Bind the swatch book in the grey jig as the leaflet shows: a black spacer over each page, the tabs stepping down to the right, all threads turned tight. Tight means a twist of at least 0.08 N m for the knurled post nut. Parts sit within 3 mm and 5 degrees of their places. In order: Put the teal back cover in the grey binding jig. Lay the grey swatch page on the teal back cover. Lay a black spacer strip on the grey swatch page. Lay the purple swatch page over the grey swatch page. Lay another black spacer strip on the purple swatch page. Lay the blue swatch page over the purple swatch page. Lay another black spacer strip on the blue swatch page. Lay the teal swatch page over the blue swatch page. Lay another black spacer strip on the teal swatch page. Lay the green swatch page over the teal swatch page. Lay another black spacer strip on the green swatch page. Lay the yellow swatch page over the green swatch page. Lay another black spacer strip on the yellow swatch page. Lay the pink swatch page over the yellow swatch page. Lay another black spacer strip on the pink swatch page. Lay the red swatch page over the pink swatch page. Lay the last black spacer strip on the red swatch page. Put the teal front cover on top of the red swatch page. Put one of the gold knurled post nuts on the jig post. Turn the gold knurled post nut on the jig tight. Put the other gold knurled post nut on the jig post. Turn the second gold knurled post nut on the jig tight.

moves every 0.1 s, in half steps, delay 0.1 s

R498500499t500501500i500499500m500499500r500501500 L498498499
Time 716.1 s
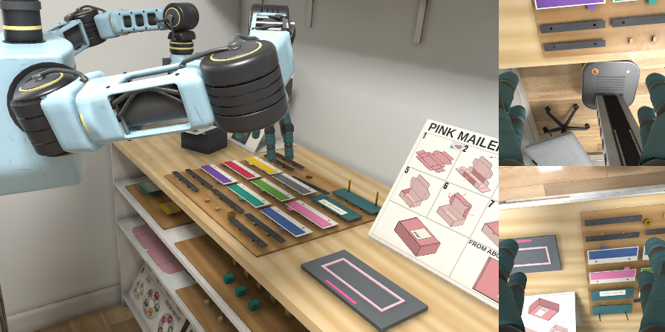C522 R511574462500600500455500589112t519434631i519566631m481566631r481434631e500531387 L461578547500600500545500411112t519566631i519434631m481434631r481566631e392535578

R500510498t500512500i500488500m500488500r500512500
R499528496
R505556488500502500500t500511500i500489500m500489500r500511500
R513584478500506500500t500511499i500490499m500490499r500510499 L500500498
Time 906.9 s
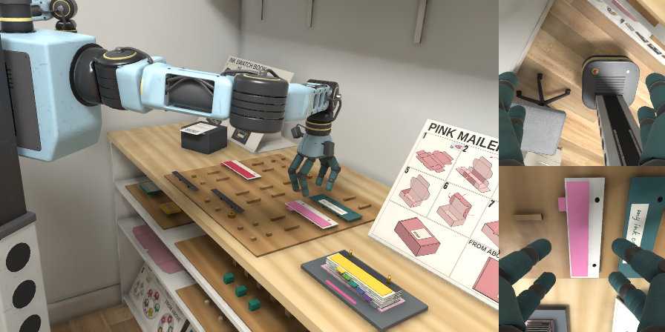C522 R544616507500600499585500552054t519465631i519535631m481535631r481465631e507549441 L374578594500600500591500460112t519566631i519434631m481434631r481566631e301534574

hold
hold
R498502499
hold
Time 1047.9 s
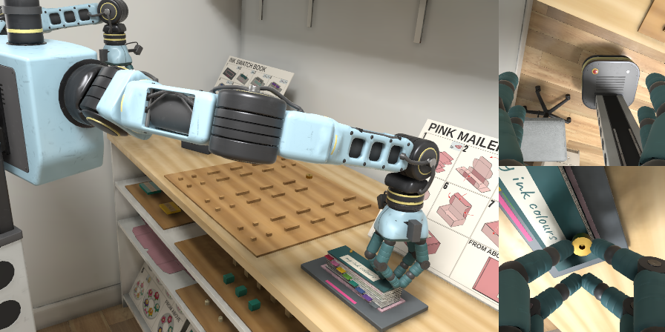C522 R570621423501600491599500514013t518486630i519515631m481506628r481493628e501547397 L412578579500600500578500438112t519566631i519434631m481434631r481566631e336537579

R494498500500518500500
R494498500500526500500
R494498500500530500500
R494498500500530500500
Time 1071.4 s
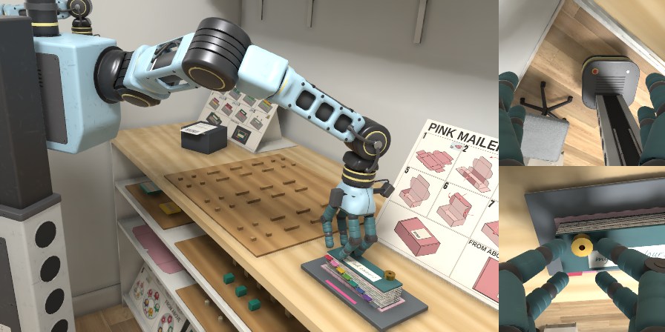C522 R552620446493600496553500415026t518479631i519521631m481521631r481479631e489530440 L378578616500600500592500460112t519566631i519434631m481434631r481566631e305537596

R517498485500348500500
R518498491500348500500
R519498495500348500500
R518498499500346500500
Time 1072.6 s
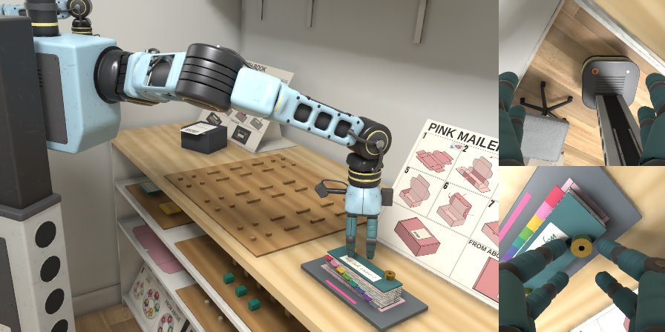C522 R560620448508600499516500599026t518479631i519521631m481521631r481479631e486538435 L378578616500600500592500460112t519566631i519434631m481434631r481566631e305537596

R493500520502346500500
R489500519500348498500
R484500517500348498500
R481500513502348500500
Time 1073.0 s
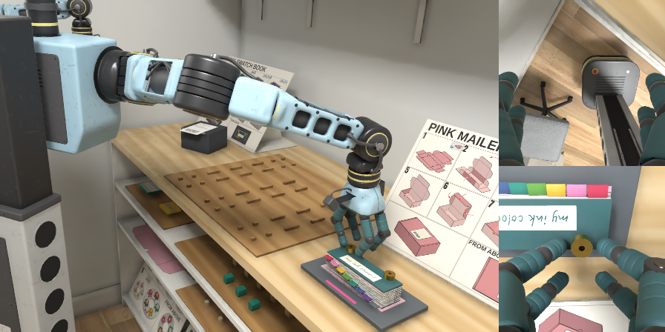C522 R560620451506600505439500579026t518479631i519521631m481521631r481479631e485542434 L378578616500600500592500460112t519566631i519434631m481434631r481566631e305537596

R478500510500354500500
R483498506502392500500
R488498503500436500500
hold
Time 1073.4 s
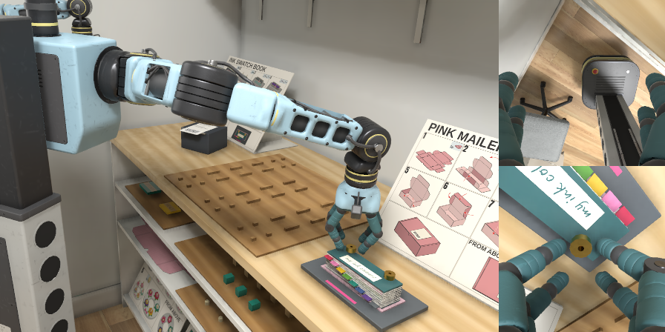C522 R557621453502600508402500521026t518479631i519521631m481521631r481479631e484544433 L378578616500600500592500460112t519566631i519434631m481434631r481566631e305537596

R498498499500490500500
R498498499
hold
hold
Rt500505500i500495500m500496500r500504500
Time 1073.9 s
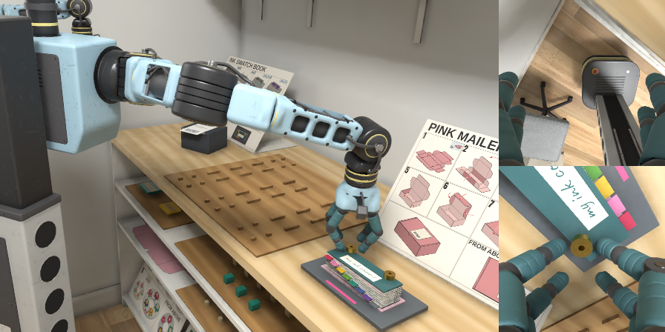C522 R557621453501600508401500513026t518479631i519521631m481521631r481479631e484544433 L378578616500600500592500460112t519566631i519434631m481434631r481566631e305537596

hold
Rt500505500m500496500r500504500
Rt500504500i500496500m500496500r500504500
Rt500501500i500499500m500499500r500501500
Rt500504498i500494498m500495498r500505498
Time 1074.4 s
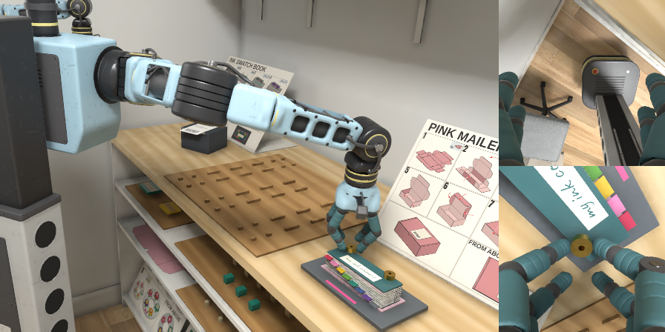C522 R557621453501600508401500513017t518483631i519517631m481517631r481484631e484544433 L378578616500600500592500460112t519566631i519434631m481434631r481566631e305537596

Rt500507497i500489496m500491497r500509497
Rt500508497i500487495m500489496r500511496
R498498499500508500500r500508497
R505498497500548500500t500509497i500487495m500494498r500505498
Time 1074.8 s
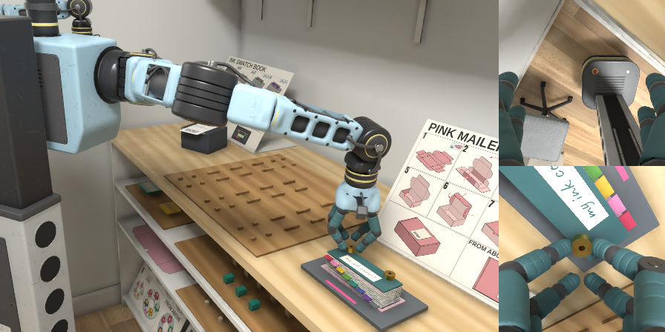C522 R557621453501600508401500513015t518484631i519515631m481508628r481492628e484544433 L378578616500600500592500460112t519566631i519434631m481434631r481566631e305537596

R511498493500596500500
R516498490500634500500
R515498486500652498500
R512498482500660498500e503484503
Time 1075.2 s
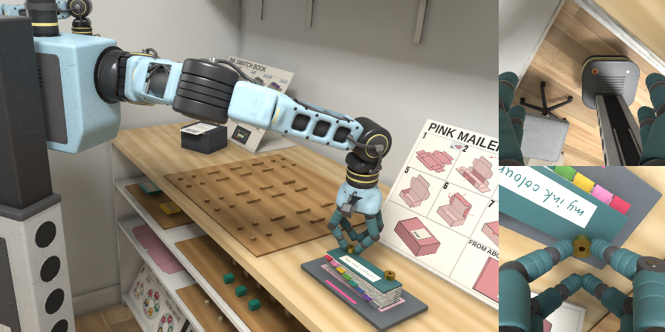C522 R559621452504600507418500557011t518486630i519514630m481506627r481493627e485543433 L378578616500600500592500460112t519566631i519434631m481434631r481566631e305537596

R509498479500662500500e505486505
R504498476500664500500
R500498475500664500500
R494498477498664500500
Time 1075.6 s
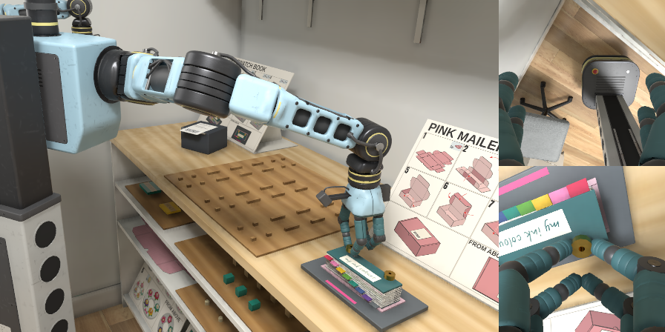C522 R560621449508600501490500599013t518485630i519515631m481506628r481493627e485541434 L378578616500600500592500460112t519566631i519434631m481434631r481566631e305537596

R490498478498662500500
R484498479498662500500
R481498482500664498500
R478498487500664498500
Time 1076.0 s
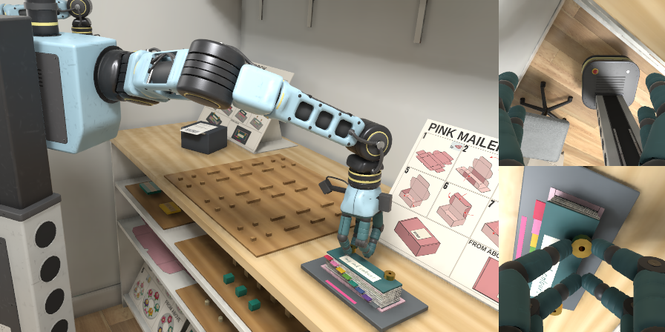C522 R559621445505600494569500573013t518485630i519515631m481506628r481493627e486537436 L378578616500600500592500460112t519566631i519434631m481434631r481566631e305537596

R477498491500664498500
R474498496500664500500
R475496500500664500500
R477496506500664500500
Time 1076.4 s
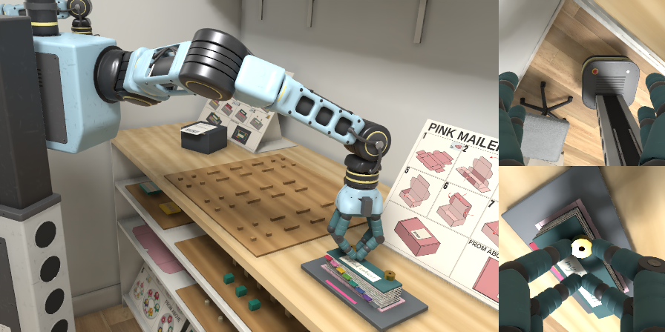C522 R556621444500600492600500494013t518485630i519515631m481506628r481493627e487534437 L378578616500600500592500460112t519566631i519434631m481434631r481566631e305537596

R478498510498664500500
R479498516498664500500i500486495m500497499r500503499
R482498519500664500500
R489498521500662500500e504488509
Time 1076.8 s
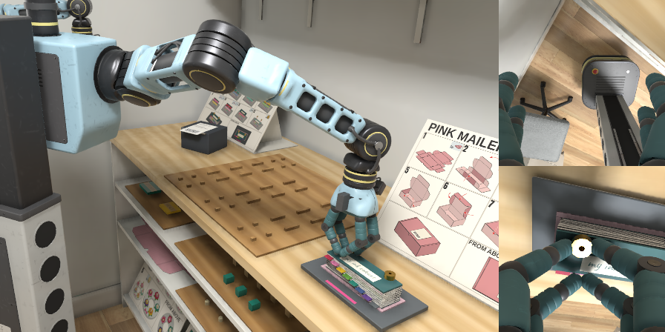C522 R553621446494600495560500420011t518487630i519513630m481506627r481493627e489531439 L378578616500600500592500460112t519566631i519434631m481434631r481566631e305537596

R493498522500662500500e504488509
R500498523500662500500i500489496m500499500
R504498522500664500500t500506499i500491497r500501500
R507498521500664500500t500505499i500492497m500501500r500500501
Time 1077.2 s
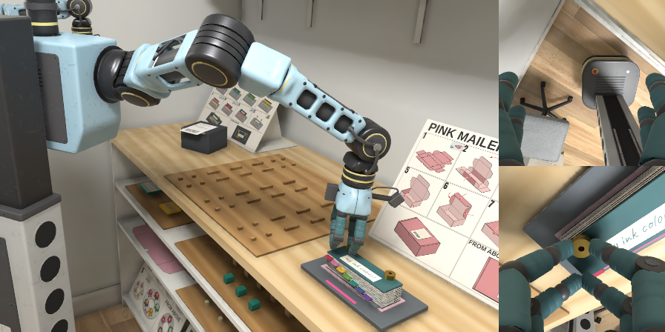C522 R552621450492600502478500402010t518487630i519513630m481506628r481494627e490529441 L378578616500600500592500460112t519566631i519434631m481434631r481566631e305537596

R511498518500656500500i500492497m500501500r500499501
R509498512500616500500t500504499i500494498m500502501r500498501
Rt501503499i500495498m500503501r500497501
R500498502500530500500t501502499i500495498m500504501r500496501
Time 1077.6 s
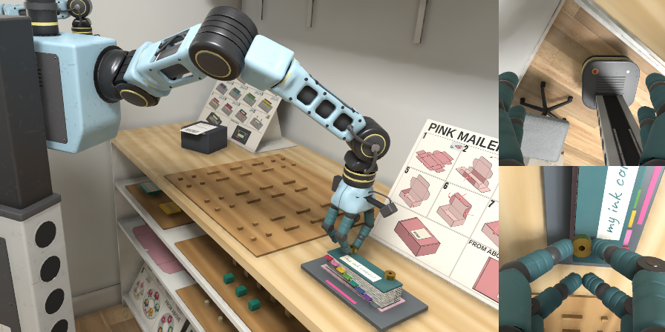C522 R554621452495600507417500444013t518486631i519515631m481508629r481492629e491526443 L378578616500600500592500460112t519566631i519434631m481434631r481566631e305537596

Ri500496498m500504501r500496501
Rt500503499i500495499
Rt500506498i500492497m500498499r500501499
Rt500505499m500497499r500503499
Rt500502500i500497499m500499500r500501500
Rt500499500i500501500m500502501r500498501
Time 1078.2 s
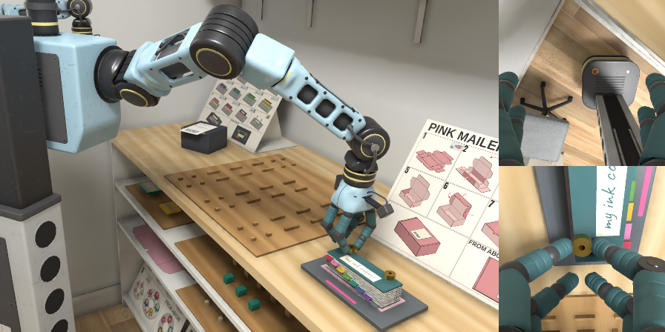C522 R554621453496600507413500451014t519485631i519515631m481510629r481490629e491525444 L378578616500600500592500460112t519566631i519434631m481434631r481566631e305537596

Rt500496500i500504500m500505501r500495501
Rt500495500i500506500m500507501r500493501
Rt500494500i500506500m500508501r500492501
Rt500497500i500503500m500507501r500493501
Rm500505501
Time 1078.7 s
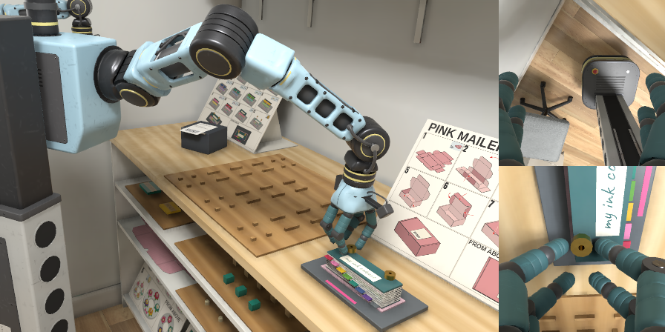C522 R554621453496600507413500451025t519480631i519521631m481516630r481484630e491525444 L378578616500600500592500460112t519566631i519434631m481434631r481566631e305537596

R498498499500492500500
R492498494500452500500
R487498489500406500500m500502500r500499500
R485498483500368500500
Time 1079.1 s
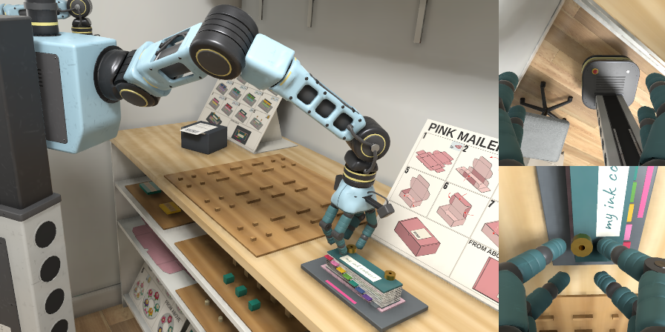C522 R554621453495600507416500446027t519478631i519522631m481520631r481480631e491525444 L378578616500600500592500460112t519566631i519434631m481434631r481566631e305537596

R486498479502348500500m500501500r500499500
R490498476502340500500
R494498475500338500500
R500496475500336500500
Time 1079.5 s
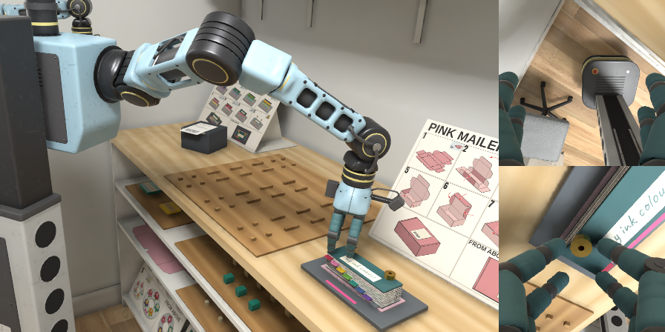C522 R552620450492600502474500403027t519478631i519522631m481522631r481479631e490528441 L378578616500600500592500460112t519566631i519434631m481434631r481566631e305537596

R504496476500336500500
R509496479500336500500
R513498480500336500500
R517498485500336500500
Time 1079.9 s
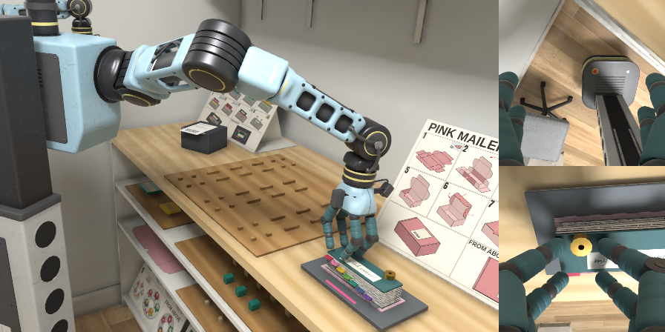C522 R553620446493600495557500418027t519478631i519522631m481522631r481479631e488531439 L378578616500600500592500460112t519566631i519434631m481434631r481566631e305537596

R520498489500336500500
R521498495500336500500
R520498499500338500500
R520500505500338500500
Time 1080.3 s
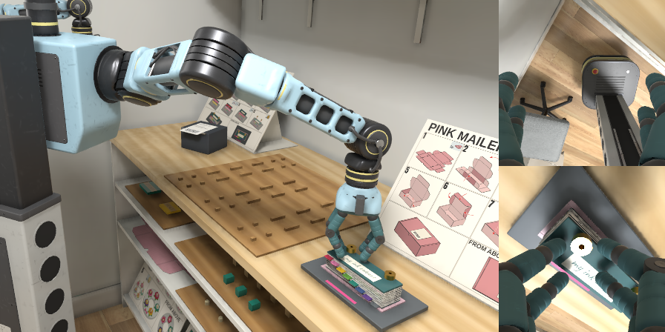C522 R556620444499600492600500491027t519478631i519522631m481522631r481479631e487533437 L378578616500600500592500460112t519566631i519434631m481434631r481566631e305537596

R519500510500336500500
R516500514500336500500
R513498517500336500500
R507498521502336500500
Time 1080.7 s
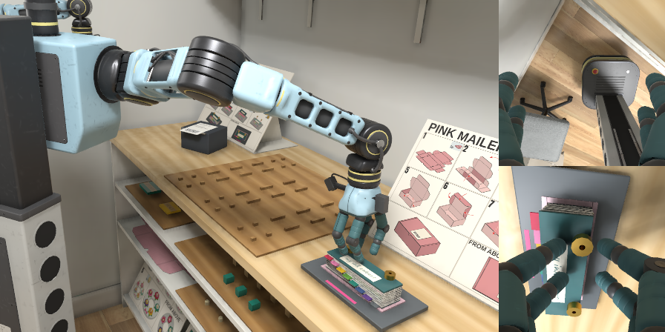C522 R559620445505600494572500570027t519478631i519522631m481522631r481479631e486536436 L378578616500600500592500460112t519566631i519434631m481434631r481566631e305537596

R504498522502336500500
R498500523502336500500
R493500522500336500500
R489500521500336498500
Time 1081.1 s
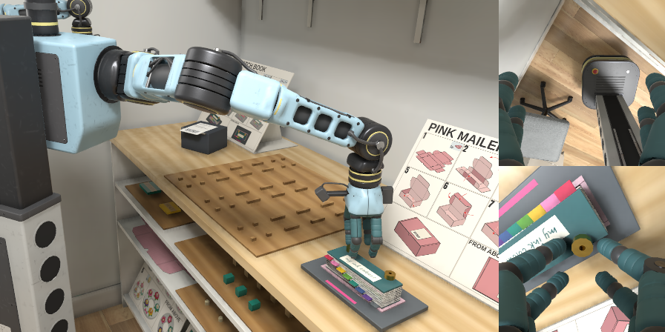C522 R561620449508600501493500600027t519478631i519522631m481522631r481479631e485540434 L378578616500600500592500460112t519566631i519434631m481434631r481566631e305537596

R484500519500336498500
R479498514502336500500
R478498510502344500500
R483498506502384500500
